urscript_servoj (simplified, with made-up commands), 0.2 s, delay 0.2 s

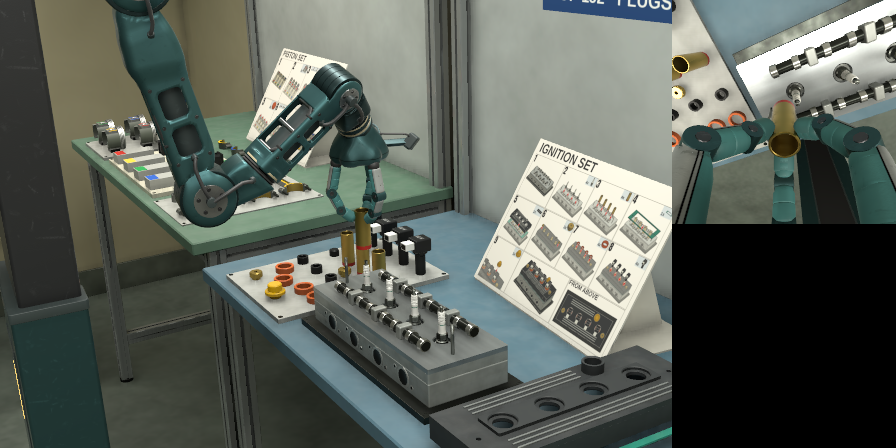R joints 6 6 124 29 -99 145, 425 17 203, 1 1 -100, -75 -66 -1, 20, tips 0 -18 151, 16 9 152, -17 10 151. Torso joints 845. Base. Camera -204 -1389 715, 36 87 -33, 92 -40 -6
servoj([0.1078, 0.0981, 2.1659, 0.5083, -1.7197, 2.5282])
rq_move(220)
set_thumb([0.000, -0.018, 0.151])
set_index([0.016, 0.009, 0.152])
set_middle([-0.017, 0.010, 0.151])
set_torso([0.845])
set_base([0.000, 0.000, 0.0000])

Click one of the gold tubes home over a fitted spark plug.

servoj([0.1627, 0.0944, 2.1739, 0.5218, -1.7442, 2.5079])
rq_move(245)
set_thumb([0.000, 0.001, 0.141])
set_index([-0.009, -0.005, 0.136])
set_middle([0.008, -0.004, 0.136])
